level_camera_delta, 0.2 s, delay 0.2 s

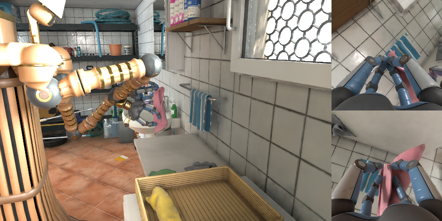R -68 427 1406, 84 53 10, 11 -35 93, 42, tips 0 -30 179, 32 0 179, 0 31 179, -31 0 179. L -63 234 1466, 95 -18 -26, -26 0 -97, 1, tips 0 12 178, 8 1 178, 0 -9 176, -12 -3 178. Base. Camera 611, 0 25 97, 100 1 0

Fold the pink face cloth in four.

R499500499500500500485t500508500i492500500m500492500r510500500 L500500500500500500499t500483489i476499483m500522485r525503483 B500500500
